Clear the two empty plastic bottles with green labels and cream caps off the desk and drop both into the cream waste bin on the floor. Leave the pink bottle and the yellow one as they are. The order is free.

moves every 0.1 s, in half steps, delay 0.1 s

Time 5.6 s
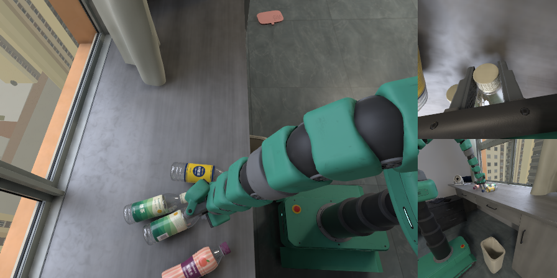C564 R487691282465594498539513409031e535574284

R503448500
R507424508
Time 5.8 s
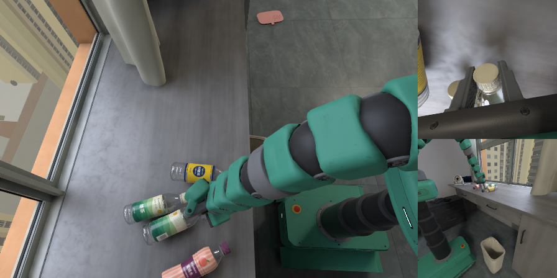C564 R488686282465594498539513409031e537569284

R509414516
R514428519
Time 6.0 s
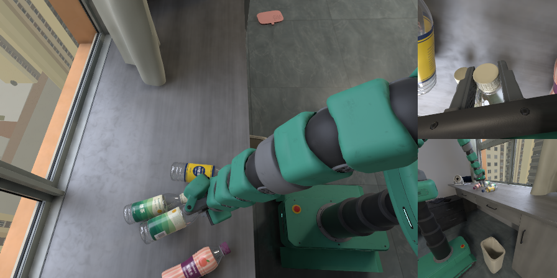C564 R488679283465594498539513409031e538565284

R514450519
R509474513
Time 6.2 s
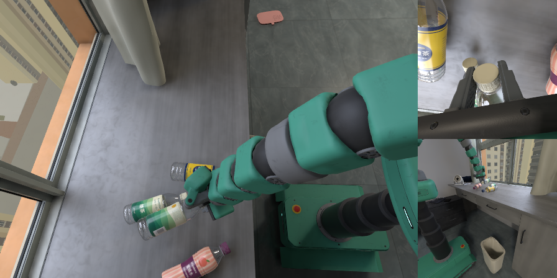C564 R490672286465594498539513409031e542558286

hold
hold
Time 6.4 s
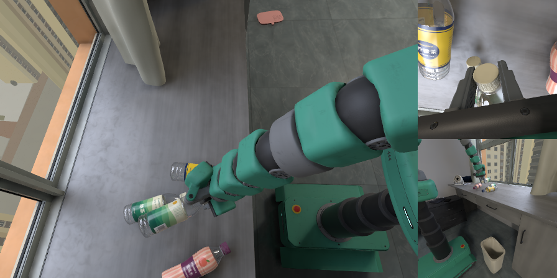C564 R490670287466594498539513409031e544556287

hold
R520494517
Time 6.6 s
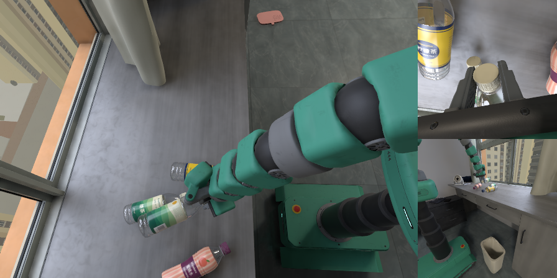C564 R490670287466594498539513409031e543556287

R541492538
R558490558502498499500
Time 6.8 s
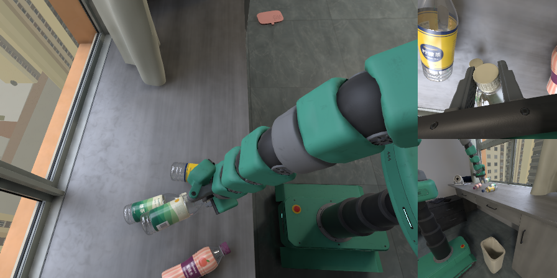C564 R493670289465594498539513409031e544555289

R572490570503496497500
R580492576505494496500
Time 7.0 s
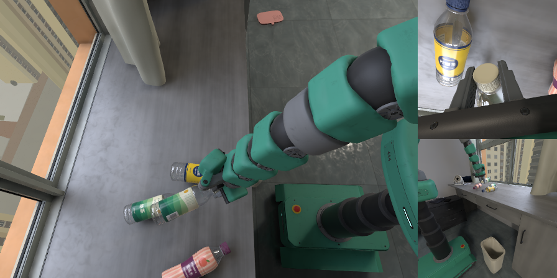C564 R500669296465594498540513409031e548553295

R580492576506492495500
R580490576506492495500
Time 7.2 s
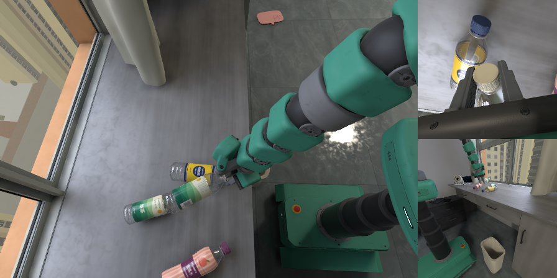C564 R508668304466594499543514411031e553551303

R580490579507492496500
R581492578509490495500
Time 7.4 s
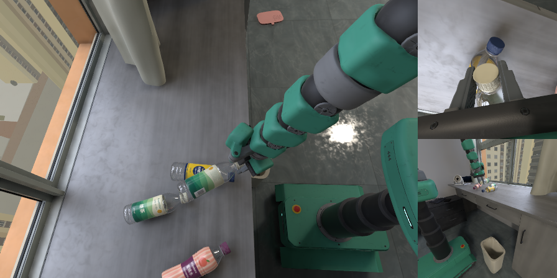C564 R519667315467594500546516413031e562548315

R578490578510488494500
R581492578509488492500
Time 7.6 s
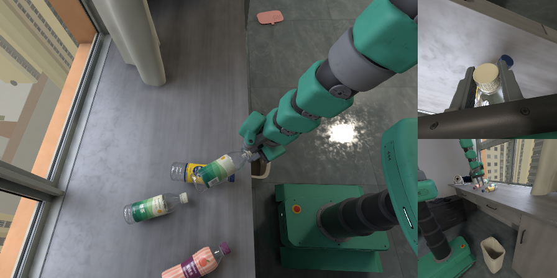C564 R527666324468595502551519416031e568546322

R581494578509488492500
R581496581510486494500
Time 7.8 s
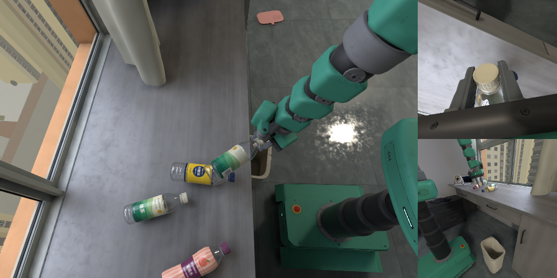C564 R534666330469595502554520418031e571545325

R580498579510486494500
R579504582510486494500
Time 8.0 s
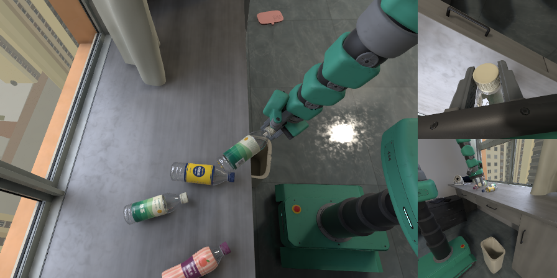C564 R542666339470595504559522422031e577545332

R579508582512486492500
R577512582512486492500
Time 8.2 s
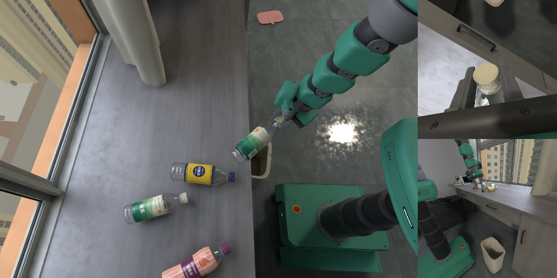C564 R553667350472596506565523427031e586545342

R572516583512486492500
R569524583510486494500
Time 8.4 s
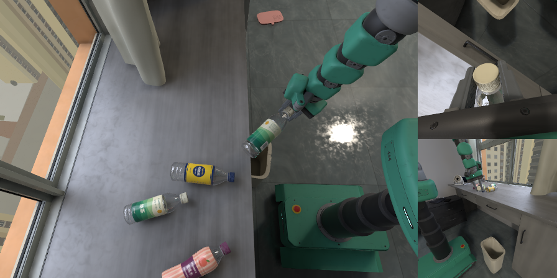C564 R561669359474596508569524432031e591546349

R567534583512484495500
R562544581513484494500
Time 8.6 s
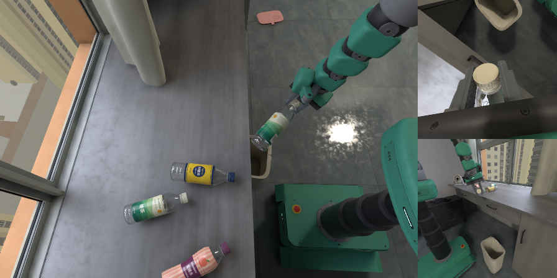C564 R566672365475596510573525436031e593548353

R557552578512486492500e515550556
R550562573512486492500e507562557
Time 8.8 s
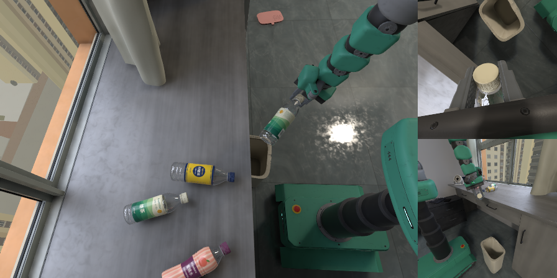C564 R572677374476596512577526442031e596553360

R542574570512486495500e491574553
R528580563512486495500
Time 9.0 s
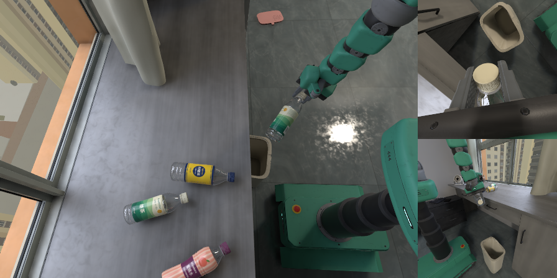C564 R578687384477596515581527448031e598563370

R519588555512486495500
R510592545512486495500
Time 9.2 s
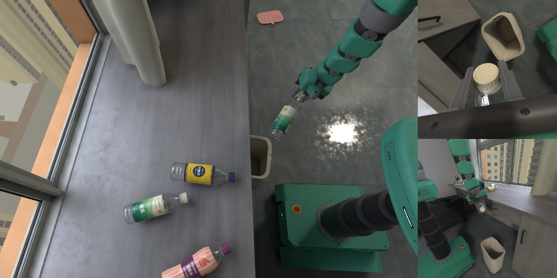C564 R580697390479596516585527454031e595573375

R500596540513486497500
R492602531512488495500
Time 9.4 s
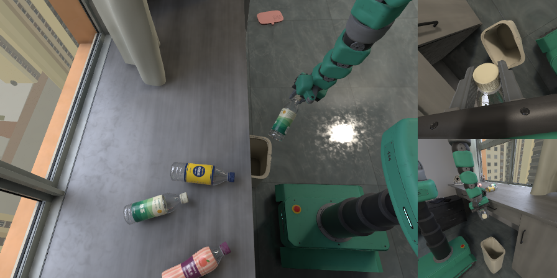C564 R581706394479596518587527458031e593579377

R484600522510488496500
R476600518510488496500e465608493
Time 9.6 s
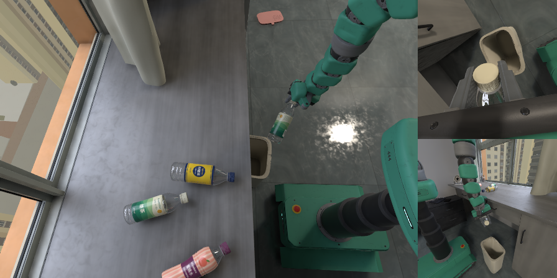C564 R579720398480596521590526464031e585597377

R475600511509490498500
R470600508507490499500
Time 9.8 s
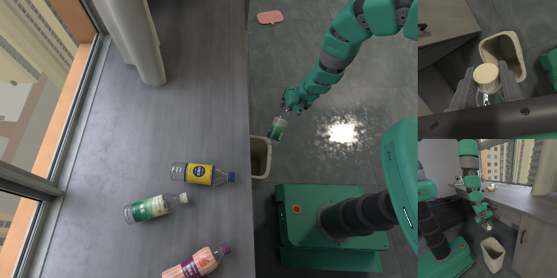C564 R577729399481596522591526468031e583603378

R467596505507490499500e506602495
R462594502e515598511
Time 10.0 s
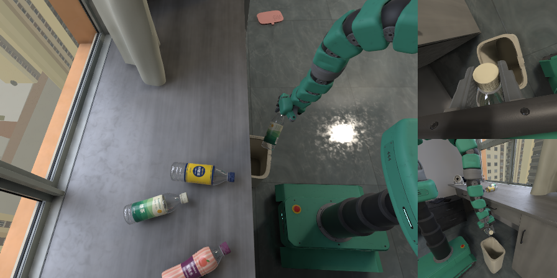C564 R573740400481595524593525472031e582614377

R463590497503496503500e508592525
R463592497
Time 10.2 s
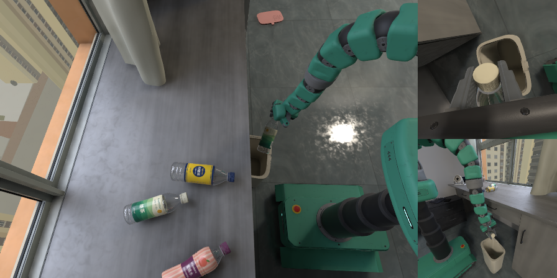C564 R569751400481595525593525473031e583625378

R463596500
R466598500
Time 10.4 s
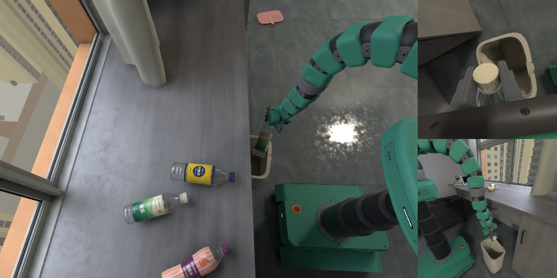C564 R565762400480595524593526474031e583635381

R466594500
R473576500
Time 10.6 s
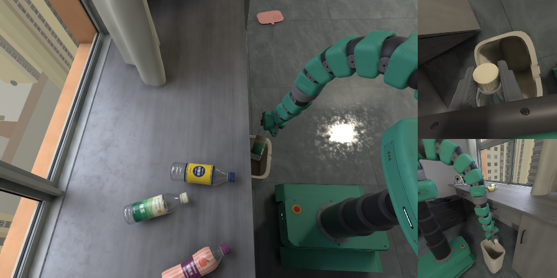C564 R561776400480595524593526474031e580653381

R482550500
R490526501
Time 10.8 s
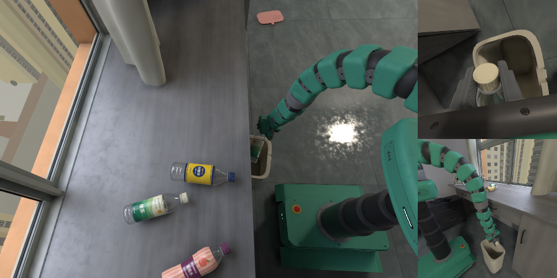C564 R559781400480595525593526474031e580657380

hold
R499498498
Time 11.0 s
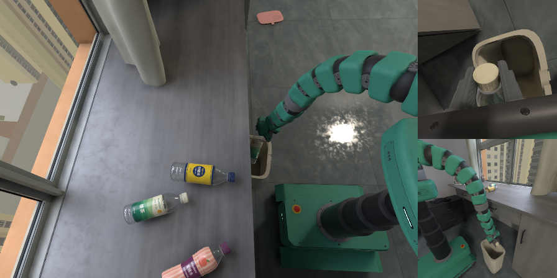C564 R558783400480595525593527475031e579661379

hold
hold
